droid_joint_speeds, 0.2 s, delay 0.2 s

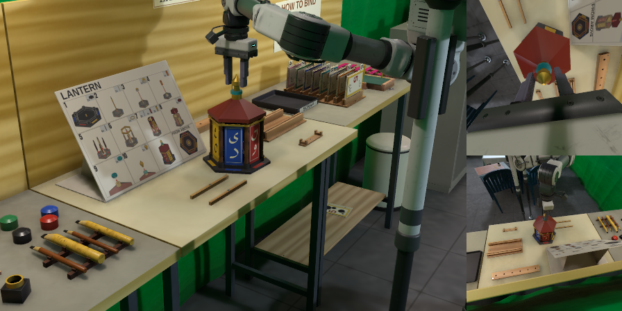R joints -85 105 84 98 -106 -94 54, 661 284 242, 0 -1 -100, 93 36 0, 40. Torso joints 675. Base. Camera -686 1158 677, 78 -50 -38, -54 -84 0

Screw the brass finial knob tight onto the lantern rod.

[0.01, 0.12, 0.10, -0.03, -0.12, 0.08, -2.01, 0.64, -0.001, 0.000, 0.000, 0.00]
